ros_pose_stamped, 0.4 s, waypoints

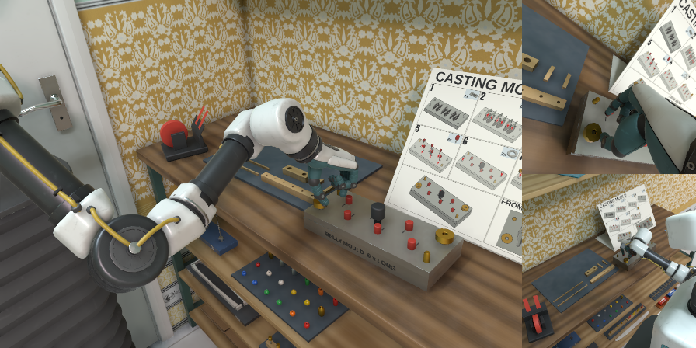R 494 -466 71, 3 -3 -100, 93 -37 4, 18, tips 10 25 122, 16 73 126, 6 44 74, -10 40 66, -21 39 60. Base. Camera -99 -854 522, 63 61 -48, 65 -75 -10
pose: {position: {x: 0.4943, y: -0.4662, z: 0.0714}, orientation: {x: 0.826, y: 0.563, z: 0.003, w: 0.020}}
gripper: {position: 0.0181}
thumb: {thumb_x: 0.0101, thumb_y: 0.0250, thumb_z: 0.1224}
index: {index_x: 0.0161, index_y: 0.0725, index_z: 0.1262}
middle: {middle_x: 0.0059, middle_y: 0.0438, middle_z: 0.0740}
ring: {ring_x: -0.0097, ring_y: 0.0403, ring_z: 0.0662}
little: {little_x: -0.0214, little_y: 0.0391, little_z: 0.0598}
base: {forward: 0.0000, left: 0.0000, turn_left: 0.000}

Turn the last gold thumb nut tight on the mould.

pose: {position: {x: 0.4919, y: -0.4607, z: 0.0637}, orientation: {x: 0.809, y: 0.588, z: 0.005, w: 0.014}}
gripper: {position: 0.0342}
thumb: {thumb_x: 0.0313, thumb_y: 0.0084, thumb_z: 0.1253}
index: {index_x: 0.0153, index_y: 0.0720, index_z: 0.1255}
middle: {middle_x: 0.0058, middle_y: 0.0438, middle_z: 0.0741}
ring: {ring_x: -0.0097, ring_y: 0.0403, ring_z: 0.0663}
little: {little_x: -0.0209, little_y: 0.0394, little_z: 0.0589}
base: {forward: 0.0000, left: 0.0001, turn_left: 0.001}
